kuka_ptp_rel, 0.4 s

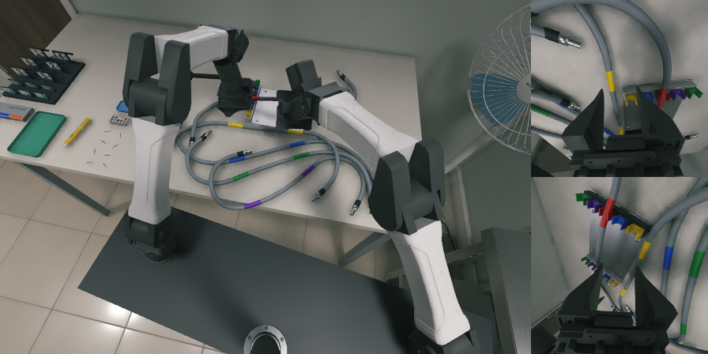R joints 43 57 51 35 92 -70, 551 98 105, 47 39 -79, -77 -26 -58, 50. L joints -1 43 73 59 82 -81, 523 325 73, 10 -14 -99, 98 17 7, 50. Camera 14 21 707, 44 16 -89, 34 -94 0

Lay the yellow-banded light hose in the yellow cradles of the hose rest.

R: PTP_REL {A1 3.97, A2 3.00, A3 -1.03, A4 1.53, A5 0.42, A6 1.98}
L: PTP_REL {A1 -0.36, A2 -3.40, A3 11.01, A4 -6.57, A5 2.08, A6 0.52}
